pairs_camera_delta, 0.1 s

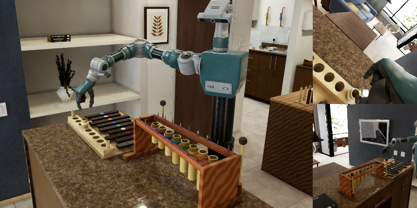R -361 12 1535, -1 95 32, -74 21 -64, 27, tips 15 17 124, 15 76 125, 6 44 74, -10 40 66, -21 39 59. Base. Camera 663, 1 -95 -32

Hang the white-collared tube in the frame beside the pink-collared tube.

position x=-13 y=+27 z=+24 rotation rx=+0.0 ry=+1.0 rz=+0.3 grip=+1 thumb thumb_x=+0 thumb_y=+0 thumb_z=+0 middle middle_x=+0 middle_y=+0 middle_z=+0 little little_x=+0 little_y=+0 little_z=+0
